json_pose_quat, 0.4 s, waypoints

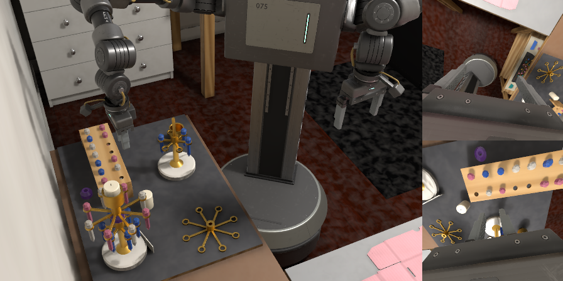R 528 -383 180, -1 1 -100, -75 -67 0, 30. L 420 248 312, 0 0 -100, 67 -74 0, 110. Base. Camera 1465 125 1116, -72 -19 -67, -25 97 0
{"right": {"position": [0.528, -0.383, 0.180], "rotation": [0.002, -0.912, 0.409, 0.005], "gripper": 0.030}, "left": {"position": [0.420, 0.248, 0.312], "rotation": [0.000, 0.933, 0.361, 0.000], "gripper": 0.110}, "base": [0.000, 0.000, 0.000]}

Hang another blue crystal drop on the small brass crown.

{"right": {"position": [0.578, -0.440, 0.129], "rotation": [0.001, -0.913, 0.409, 0.000]}, "left": {"position": [0.420, 0.249, 0.312], "rotation": [0.000, 0.933, 0.361, -0.001]}}
